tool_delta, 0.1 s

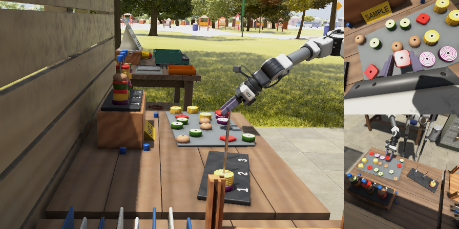R 203 323 1279, -70 71 8, 11 -1 99, 41. Base. Camera 403, 1 26 97, 100 -3 0

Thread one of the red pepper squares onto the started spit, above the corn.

R520487481499500501497 B500500500
